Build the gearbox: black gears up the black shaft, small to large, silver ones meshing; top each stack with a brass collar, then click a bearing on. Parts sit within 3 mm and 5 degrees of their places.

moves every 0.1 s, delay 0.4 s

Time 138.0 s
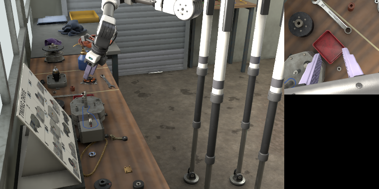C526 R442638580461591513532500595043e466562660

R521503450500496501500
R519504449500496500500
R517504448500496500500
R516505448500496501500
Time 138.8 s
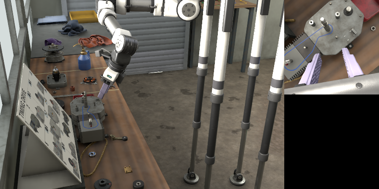C526 R461641537457590509521500598043e458568615

R506508447499496501500
R504508446500496501500
R500511447500496501500
R494517451499496501500
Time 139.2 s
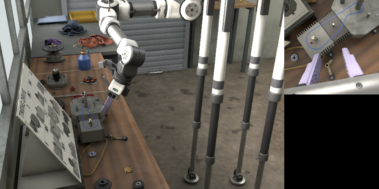C526 R466644514455589507514499599043e463571594

R484525462
R474533478
R471533491499499501500
R476526499
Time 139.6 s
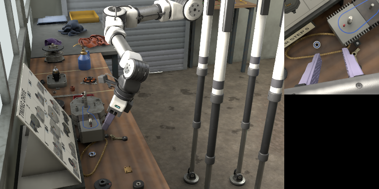C526 R466649492454589505509499600043e472576575

R484516501
R492506501
hold
hold
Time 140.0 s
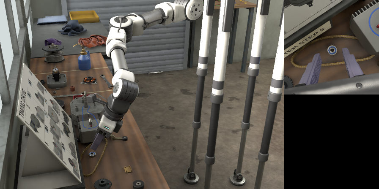C526 R456662485453588504508500600043e477583570

hold
R500508500
R500515500
R500516500
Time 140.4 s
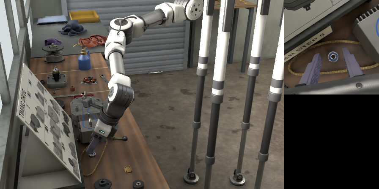C526 R454664486453588503508500600043e477584570

R500511500
hold
R500501500
R500500500500500500460
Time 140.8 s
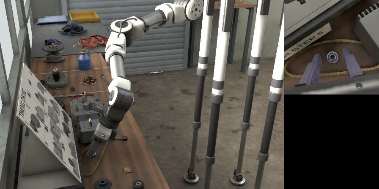C526 R454669486453588503508500600043e478587569

R500500500500500500460
R500500500500500500460
hold
R500500500500500500464
hold
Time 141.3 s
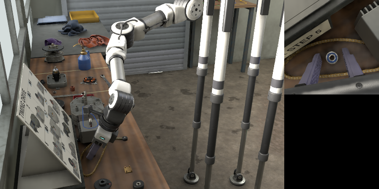C526 R454670486453588503508500600043e478588569

hold
hold
hold
hold
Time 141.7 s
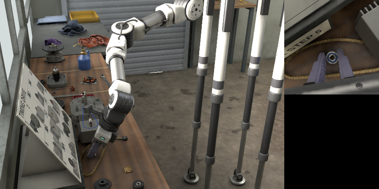C526 R454670486453588503508500600023e478588569

hold
R505488500
R510473499
R514460500500498500500
R515453503500497499500
R510450509501495500500
R501454517501493500500
R487466528500491500500
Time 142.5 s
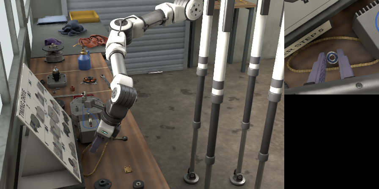C526 R458660486453588503506500600023e476582571

R475479537500489500500
R469488540500488500500
R468492541501487499500
R468494541501486500500
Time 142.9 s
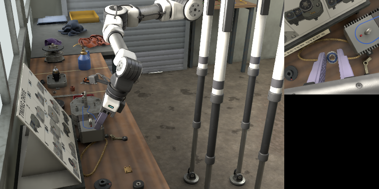C526 R459641493453588498496500600023e468571581

R468495542500486500500
R469495543500487500500
R470495543500487500500
R471496543500487500500
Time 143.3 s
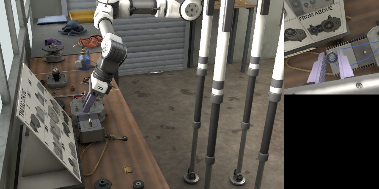C526 R445637510454588489476500597023e460566605

R472497544500486500500
R473498545501486500500e508493551
R474498546501487500500e511492549
R475498546500487500500
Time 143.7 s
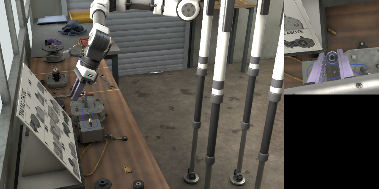C526 R432635529457588480458500591023e458563629

R475499546500486500500
R476500547500486500500
R478500547500486499500
R478500547500487500500
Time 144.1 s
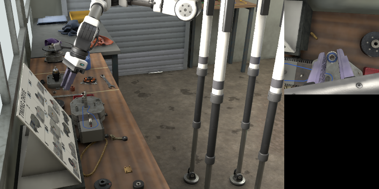C526 R420634548462588472440500580023e463561651

R479501548501487500500
R480502549501486500500
R481502549500486500500
R482503549500486500500
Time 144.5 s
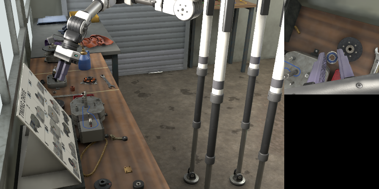C526 R410634569469588464425500566023e470563668

R483503550501486500500
R484504550500486500500
R485504551500486500500
R486505551500486501500
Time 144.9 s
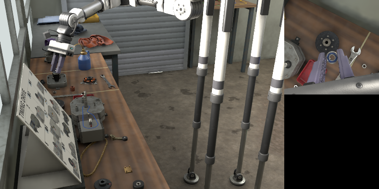C526 R401635590477588459413500550023e477568679

R487505551501487501500
R488506551501490500500
R489507551500492500500
R489511550500494500500
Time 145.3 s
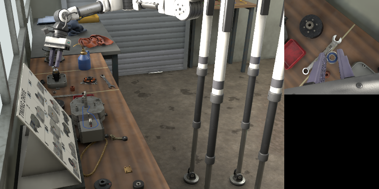C526 R394636612486588455405500531023e481575684

R490515546501496500500
R493519530501498500500
R496519513
R499512503
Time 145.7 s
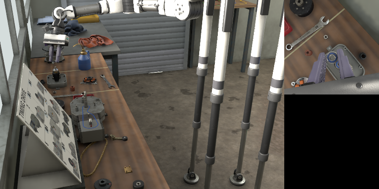C526 R389640634491588453402500519023e482580684

R500504500
hold
hold
R500503499500499500500
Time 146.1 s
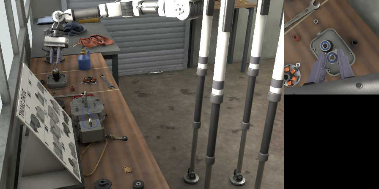C526 R387647642492588454401500517023e481583683

R499505499
R499506499
R500506500
R500507501
R500508500
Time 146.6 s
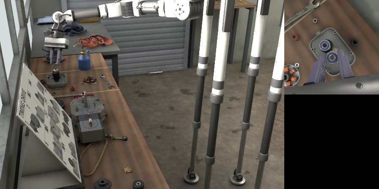C526 R387648642492588454401500516023e480584682

R500505500
hold
hold
R500506500
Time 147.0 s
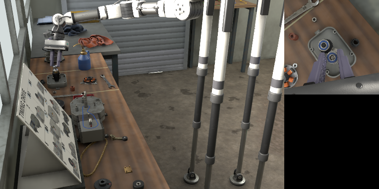C526 R387650642493588454401500516023e480585682

R500510500
R500514499
R500518499
R500520499
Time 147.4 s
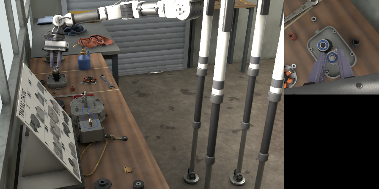C526 R387651642492588454401500516023e480586682

R500519499
hold
hold
hold
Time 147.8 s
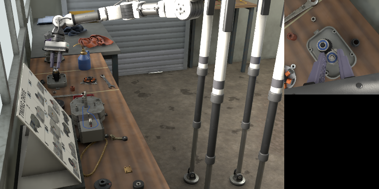C526 R387652642492588453401499516023e480587681

R500509499
R500505500500500500500
R500500500
R500496500
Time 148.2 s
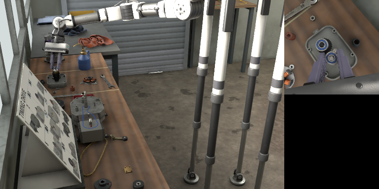C526 R387653642492588453401499516023e480587681

hold
R500497500
hold
hold
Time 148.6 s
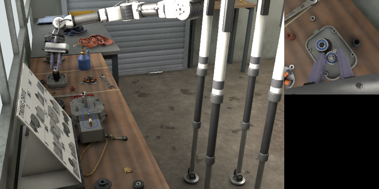C526 R387653642492588453401499516023e480587681

R500497500
R500496500
R500499500
R500504500
